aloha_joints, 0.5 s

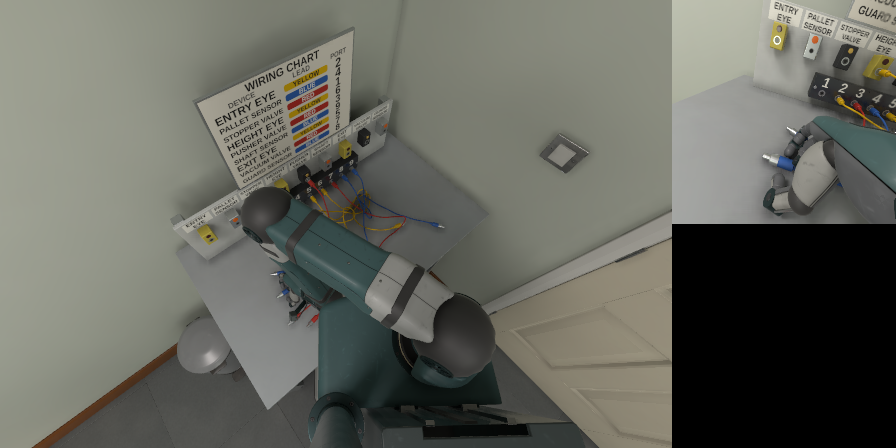R joints -55 80 124 -71 37, 253 333 -1, -15 41 -90, 89 45 5, 17, tips 17 24 106, 17 69 108, 6 44 75. Torso joints 859. Camera 4 171 941, 47 -1 -88, -2 -100 0
[-0.961, 1.404, 2.167, -1.243, 0.638, 0.18, 0.017, 0.024, 0.106, 0.017, 0.069, 0.108, 0.006, 0.044, 0.075, 0.859]

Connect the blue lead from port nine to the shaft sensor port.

[-0.925, 1.338, 2.199, -1.253, 0.730, 0.11, 0.017, 0.029, 0.105, 0.018, 0.062, 0.106, 0.006, 0.044, 0.073, 0.858]
